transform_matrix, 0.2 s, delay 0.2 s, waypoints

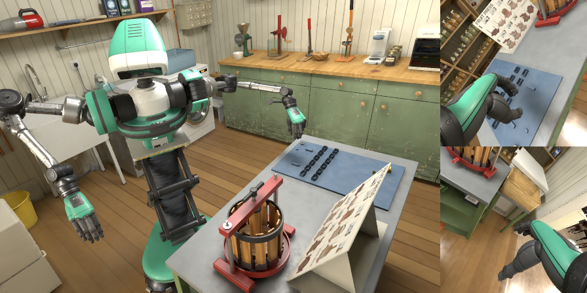R 367 -346 136, 0 -1 -100, 96 26 0, 96, tips 15 -12 123, 21 105 125, 4 106 125, -12 107 122, -28 104 102. L 262 622 143, -1 0 -100, -99 13 1, 34, tips 15 -22 125, 24 -71 125, 6 -72 125, -10 -40 66, -22 -39 60. Base. Camera 1194 -177 808, -80 33 -50, 44 89 -10
right matrix: -0.262 0.965 0.003 0.367 0.965 0.262 -0.005 -0.346 -0.006 0.002 -1.000 0.136; gripper: 0.096; thumb: 0.015 -0.012 0.123; index: 0.021 0.105 0.125; middle: 0.004 0.106 0.125; ring: -0.012 0.107 0.122; little: -0.028 0.104 0.102
left matrix: -0.125 -0.992 -0.007 0.262 -0.992 0.125 -0.003 0.622 0.004 0.007 -1.000 0.143; gripper: 0.034; thumb: 0.015 -0.022 0.125; index: 0.024 -0.071 0.125; middle: 0.006 -0.072 0.125; ring: -0.010 -0.040 0.066; little: -0.022 -0.039 0.060
base: 0.000 0.000 0.000

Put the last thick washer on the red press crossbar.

right matrix: -0.262 0.965 0.004 0.367 0.965 0.262 -0.006 -0.346 -0.007 0.002 -1.000 0.137; ring: -0.013 0.107 0.122
left matrix: -0.130 -0.992 0.002 0.209 -0.992 0.130 0.010 0.718 -0.010 -0.001 -1.000 0.092; gripper: 0.035; index: 0.023 -0.071 0.125; middle: 0.006 -0.071 0.125; ring: -0.009 -0.040 0.065; little: -0.021 -0.038 0.059
